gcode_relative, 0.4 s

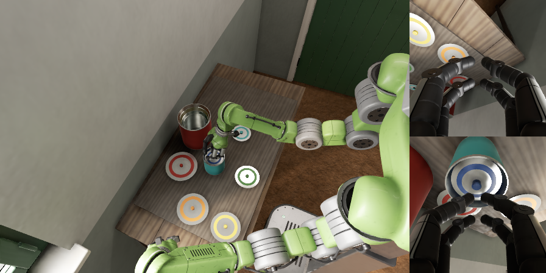R 566 4 145, 24 28 -93, -75 66 0, 8, tips 19 -12 147, 18 12 147, -18 12 147, -18 -12 147. L 520 421 244, 25 -28 -93, 75 67 0, 8, tips 18 12 146, 18 -12 147, -18 -11 146, -18 11 146. Base. Camera 281 491 1167, 29 -46 -84, -90 -44 -6

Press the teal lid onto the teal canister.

T1 G91 G1 X-3.4 Y-14.3 Z6.7 A-0.1 B0.1 C0.8 S7.9
T2 G91 G1 X0.0 Y0.0 Z0.0 A0.0 B0.0 C0.0 S8.3
